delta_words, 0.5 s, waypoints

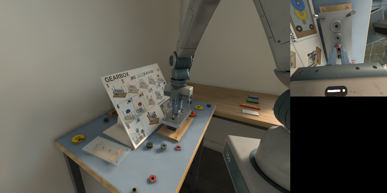R 137 290 540, 0 100 -1, 83 0 -57, 12. Base. Camera 1231, -1 37 93, 100 1 0

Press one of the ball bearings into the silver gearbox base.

R down 10 tipaway 0 B500500500
